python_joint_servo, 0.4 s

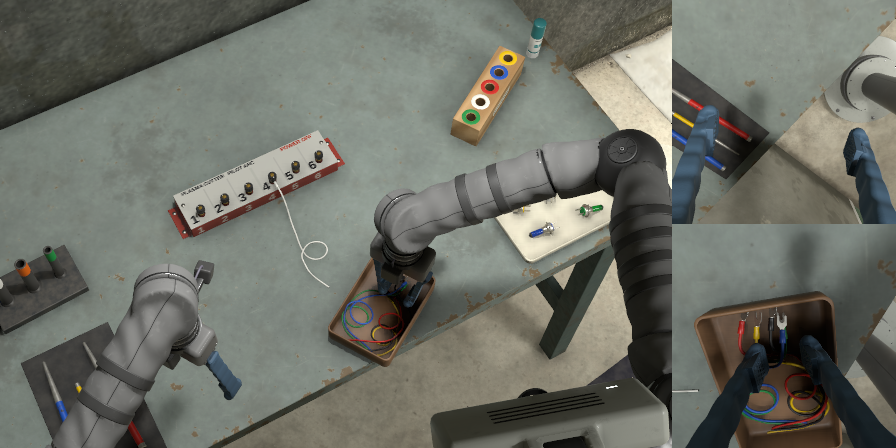R joints 94 29 -117 101 110 -76 149, 503 -121 34, 0 0 -100, -84 -55 0, 33. L joints 66 52 -56 115 134 -137 53, 471 255 189, 2 -3 -100, -84 -55 0, 124. Camera -113 305 1624, 43 -21 -88, -45 -89 0
right.servo_j([1.640, 0.507, -2.040, 1.756, 1.922, -1.335, 2.609])
right.gripper.move(0.033)
left.servo_j([1.154, 0.904, -0.978, 2.014, 2.344, -2.392, 0.922])
left.gripper.move(0.124)

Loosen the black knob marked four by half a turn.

right.servo_j([1.675, 0.515, -2.033, 1.772, 1.960, -1.358, 2.613])
